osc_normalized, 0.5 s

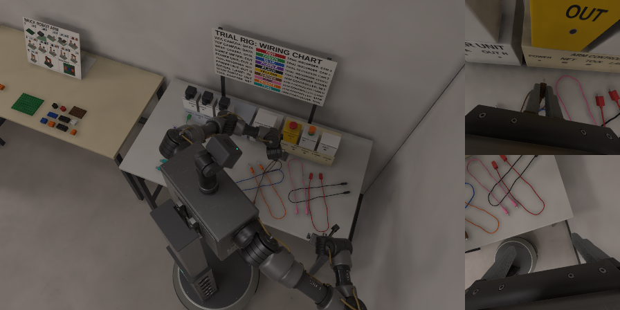R 391 -342 208, 33 16 -93, 42 -91 0, 110. L 598 151 95, 46 18 -87, 36 -93 0, 12. Base. Camera -194 -463 1874, 29 38 -88, 79 -62 -1

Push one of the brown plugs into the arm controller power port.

[0.000, 0.000, 0.000, 0.000, 0.000, 0.000, -1.00, 0.161, 0.106, -0.111, -0.001, -0.004, 0.210, 1.00, 0.000, 0.000, 0.000]
